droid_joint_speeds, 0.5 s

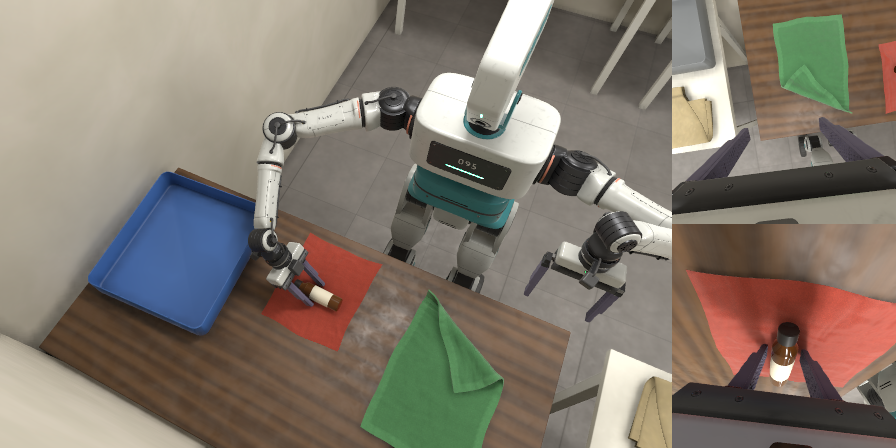R joints 83 58 -105 79 -55 60 -83, 499 -269 20, 0 54 -84, -100 2 1, 60. L joints 110 70 -72 122 -73 111 -125, 364 310 313, 20 0 -98, 0 -100 0, 128. Torso joints 350. Base. Camera 917 47 1371, -42 -23 -87, -45 89 -2

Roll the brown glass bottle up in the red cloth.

[0.14, 0.02, -0.02, 0.12, -0.11, 0.06, 0.19, 0.53, -0.14, -0.20, -0.05, 0.04, -0.14, -0.20, 0.06, 0.37, 0.000, 0.000, 0.000, 0.000]
